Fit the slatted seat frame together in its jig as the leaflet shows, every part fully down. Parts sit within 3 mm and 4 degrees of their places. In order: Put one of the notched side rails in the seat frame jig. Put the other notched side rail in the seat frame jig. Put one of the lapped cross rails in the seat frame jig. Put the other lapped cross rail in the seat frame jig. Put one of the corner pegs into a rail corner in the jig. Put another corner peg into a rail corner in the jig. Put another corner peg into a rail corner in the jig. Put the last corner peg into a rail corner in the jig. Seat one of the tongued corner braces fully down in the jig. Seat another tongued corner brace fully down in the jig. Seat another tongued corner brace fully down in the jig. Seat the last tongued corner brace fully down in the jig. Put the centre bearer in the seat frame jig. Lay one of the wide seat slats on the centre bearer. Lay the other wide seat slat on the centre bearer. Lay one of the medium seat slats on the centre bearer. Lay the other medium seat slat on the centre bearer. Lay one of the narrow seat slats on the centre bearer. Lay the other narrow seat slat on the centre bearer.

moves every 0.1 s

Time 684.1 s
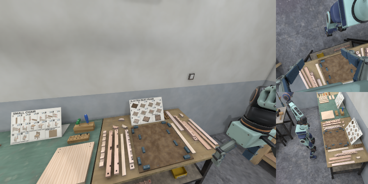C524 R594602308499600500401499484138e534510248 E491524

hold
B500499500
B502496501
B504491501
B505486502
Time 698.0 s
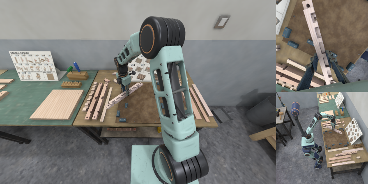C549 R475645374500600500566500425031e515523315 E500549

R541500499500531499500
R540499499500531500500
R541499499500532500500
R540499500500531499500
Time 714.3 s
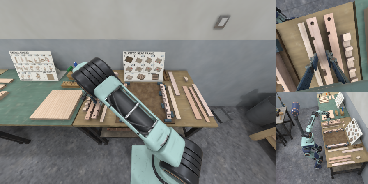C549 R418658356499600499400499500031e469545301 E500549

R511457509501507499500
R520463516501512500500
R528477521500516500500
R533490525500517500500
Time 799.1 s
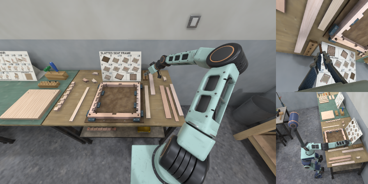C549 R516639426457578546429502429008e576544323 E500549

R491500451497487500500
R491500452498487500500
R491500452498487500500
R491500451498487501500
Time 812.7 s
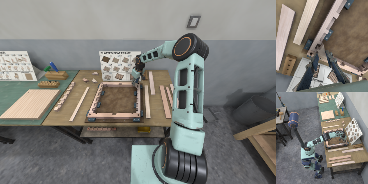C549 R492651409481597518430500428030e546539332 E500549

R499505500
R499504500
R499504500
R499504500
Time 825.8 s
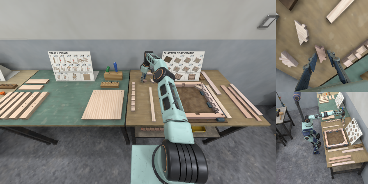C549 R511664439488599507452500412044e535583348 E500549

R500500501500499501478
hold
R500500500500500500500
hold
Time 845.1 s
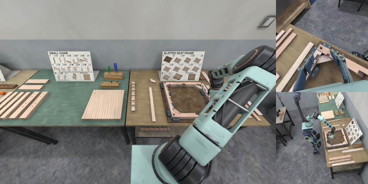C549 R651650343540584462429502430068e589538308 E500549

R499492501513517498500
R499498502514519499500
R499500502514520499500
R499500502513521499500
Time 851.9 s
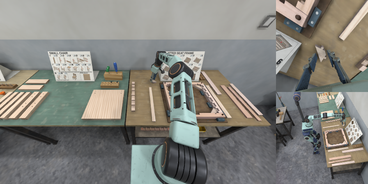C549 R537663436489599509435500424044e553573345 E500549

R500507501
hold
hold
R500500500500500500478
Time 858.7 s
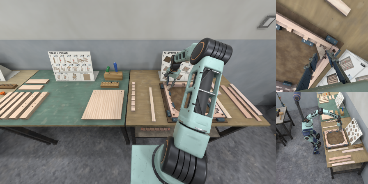C549 R575655411510599511428500569039e562540328 E500549

R512499488
R514504485
R510509490
R504512496
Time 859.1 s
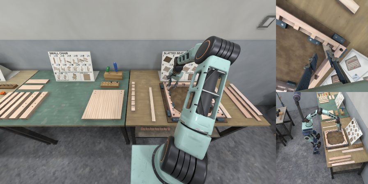C549 R579657406510599511428499569039e564538326 E500549

R500512500
R500507500
R501504500
hold
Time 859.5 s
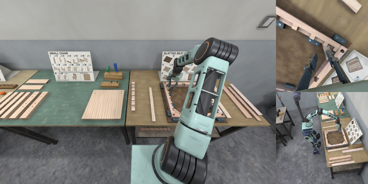C549 R579659407510599512428499569039e565540327 E500549

hold
R501495499499501500500
R498485499499500500500
R485474495499497500500
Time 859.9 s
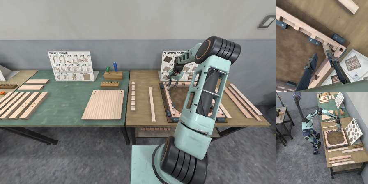C549 R578655406509599511428499569039e564538326 E500549

R471472489498493500500
R459481485498490500500
R453492483497488500500
R450498481497487500500
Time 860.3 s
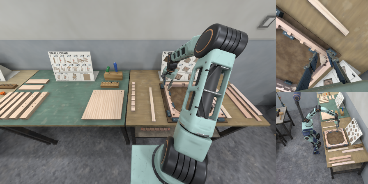C549 R563648400508599509419501559039e558529321 E500549

R449499481497487500500e486489494
R450500481497487501500
R450501481497488501500
R450500481497488501500
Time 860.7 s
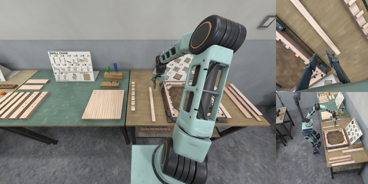C549 R541648391506600507409503542039e551524318 E500549

R449500481497487501500
R450500482497487502500
R450501481497488502500
R450500481497488501500
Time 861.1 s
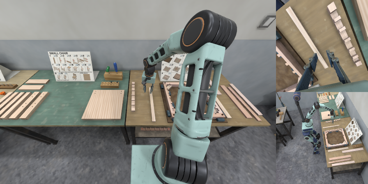C549 R517648381503600504402503522039e543522317 E500549

R449500481498487501500
R450501481498487502500e487501502
R452504481498488502500e488504505
R455511483498489502500
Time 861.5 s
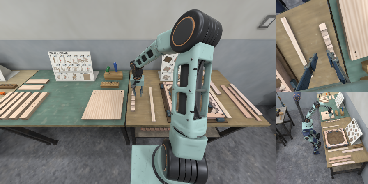C549 R496649373501600502400501503039e536522318 E500549

R463517486498490501500
R478518492499494501500
R491515497
R498509499
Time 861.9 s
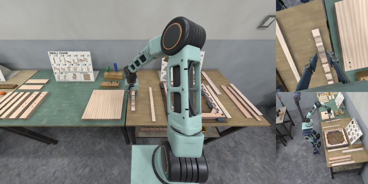C549 R488656369501600500400501496039e531526322 E500549

hold
hold
hold
hold
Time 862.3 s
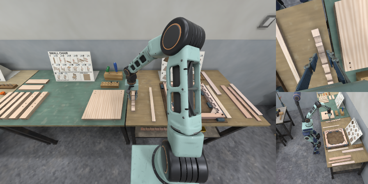C549 R488656369500600500400500496039e531526322 E500549

R501506500500499500500
R502513500
R502519499
R501520499
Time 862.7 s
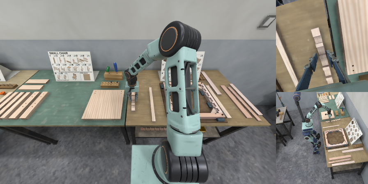C549 R488661369500600500400500495039e530529324 E500549

R500515500
R500509501
R500504500
hold
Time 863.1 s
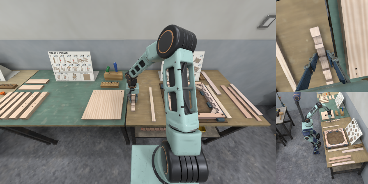C549 R488666369500600500400500495039e529531326 E500549

hold
R500500500499500500481
hold
hold
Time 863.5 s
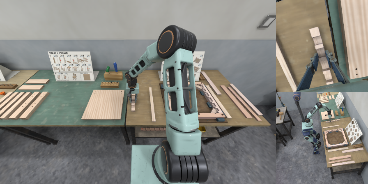C549 R488666369500600499400500495029e529531327 E500549

hold
hold
hold
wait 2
R500489500
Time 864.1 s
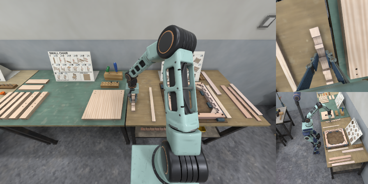C549 R488666369500600499400500495029e529531327 E500549

R502478500
R510465499
R520458498
R535465497e526478475
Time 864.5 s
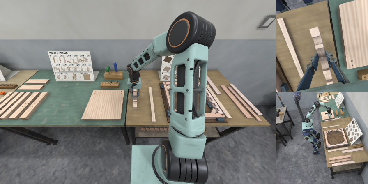C549 R494650369500600500400500495029e534523319 E500549

R547480496e529484479
R554491496500501500500e528488481
R555496495
R555500494
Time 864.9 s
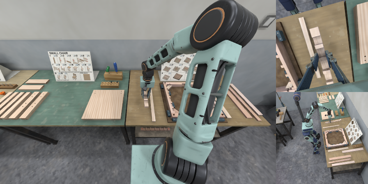C549 R514647367499600500400499496029e546518311 E500549

R555500495
R555500495
R555499495500501499500
R555500495
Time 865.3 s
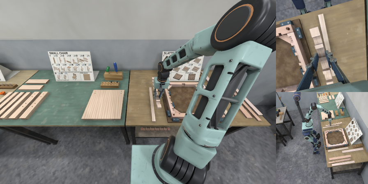C549 R538647365500600500400500496029e556516305 E500549

R556500495e524501489
R555500495
R555499495
R555499495500501499500
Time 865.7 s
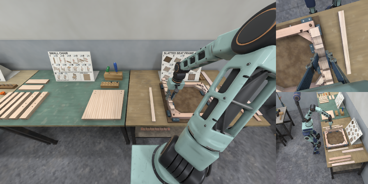C549 R565647363500600500400500496029e566517300 E500549

R555500495
R555500495
R556500495500501499500
R555499495e524510491
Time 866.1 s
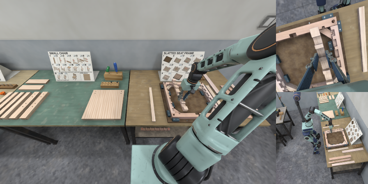C549 R589647362500600499400500498029e575520297 E500549

R554500495
R552502495
R547505495
R531509497
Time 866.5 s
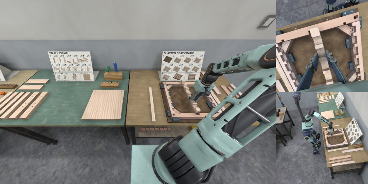C549 R610649360500600499400500498029e585525294 E500549

R516510499
R506506500
hold
hold
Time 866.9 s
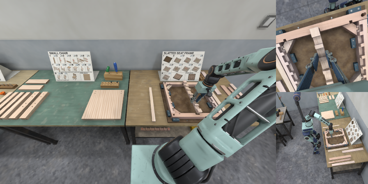C549 R612651360500600499400500498029e588527295 E500549

hold
R498504501502501491500
R497507502503501483500
R496506501503500487500
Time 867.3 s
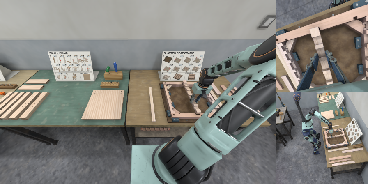C549 R612653360515599502401515499029e582524298 E500549

R499505500
R501504497
R500502496
R499501497500500500500
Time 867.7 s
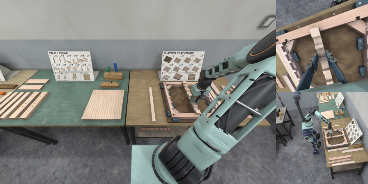C549 R612654359516599503401516499029e580523299 E500549

R500502499498500500500
R498502500
R497501501
R499501501500500505500
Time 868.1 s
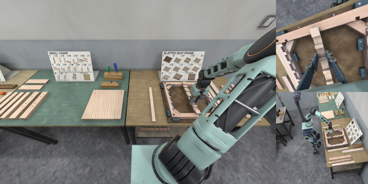C549 R611655360516599501401516499029e580524300 E500549

R501503501500500511500
R502508501501500512500
R502513500501500509500
R502512500
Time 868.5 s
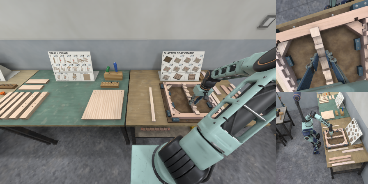C549 R612659360500600500400500498029e589530298 E500549

R501509501501501501500
R500504500
R501502499
hold
hold
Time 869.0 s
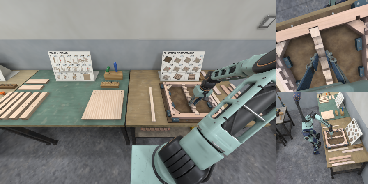C549 R612661360500600501400500499029e591532298 E500549

R501502500500500500510
R501502500500500500509
hold
R500499500
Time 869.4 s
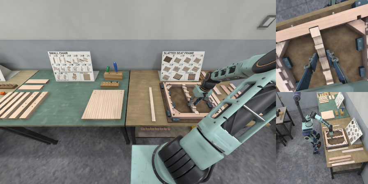C549 R612661360500600501400500499038e591532298 E500549

hold
hold
hold
R500490500
R501479499
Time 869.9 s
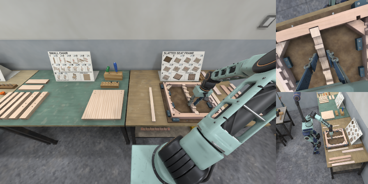C549 R612660360500600501400500499038e590531297 E500549

R505468498e495487486
R510464497499500500513e495487485
R513474496e498493489
R513488496
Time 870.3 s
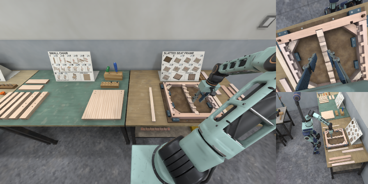C549 R616646359500600500400500499050e588526292 E500549

R509498497
hold
hold
hold
hold
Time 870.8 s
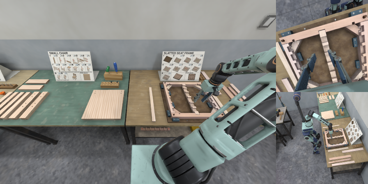C549 R618646358500600500400500499051e589526291 E500549

B500498500
B500495500
B500492500
B500489500
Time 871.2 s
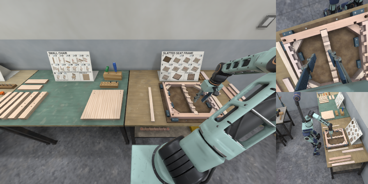C549 R618646358500600500400500499051e589526291 E500549

B500486500
B500483500
B500480500
B500477499
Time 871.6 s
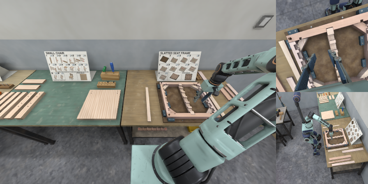C549 R618646358500600500400500499051e589526291 E500549

B500474499
B500472500
B500470500
B500468500
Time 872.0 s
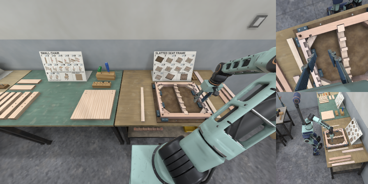C549 R618646358500600500400500499051e587526291 E500549

B500466499
B500465499
B500463500
B500462500
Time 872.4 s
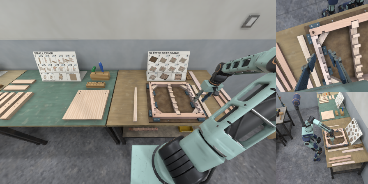C549 R618646358500600500400500499051e587526291 E500549

B500461500
B500460499
B500460499
B500461500
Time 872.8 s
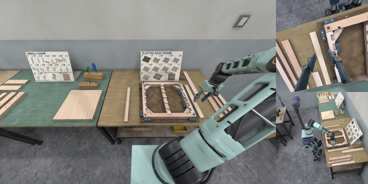C549 R618646358500600500400500499051e587526291 E500549

B500462500
B500461500
B500462499
B500463499
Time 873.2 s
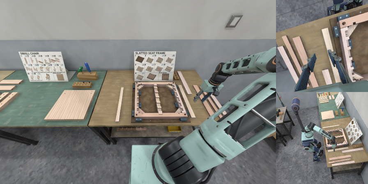C549 R618646358500600500400500499051e587526291 E500549

B500465500
B500466500
B500468500
B500470499
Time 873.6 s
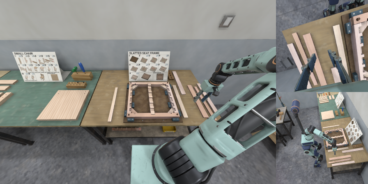C549 R618646358500600500400500499051e587526291 E500549

B500472500
B500475500
B500478500
B500481499
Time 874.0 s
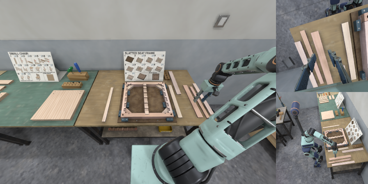C549 R618646358500600500400500499051e588526291 E500549

B500483500
B500486500
B500489500
B500492500
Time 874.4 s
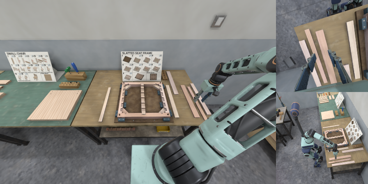C549 R618646358500600500400500499051e588526291 E500549

hold
hold
hold
R494505501
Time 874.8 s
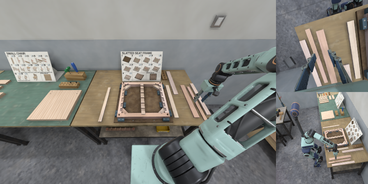C549 R618646358500600500400500499051e589526291 E500549

R490512502
R490523502500499500500
R494531502
R497528501
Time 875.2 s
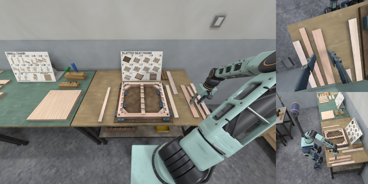C549 R614656359500600500400500498051e590529295 E500549

R498517501
R500507499
hold
hold
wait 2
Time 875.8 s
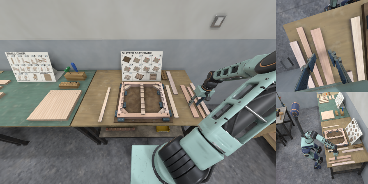C549 R614659359500600500400500498051e591531297 E500549

R500505501
R501510502
R501514502
R500516501
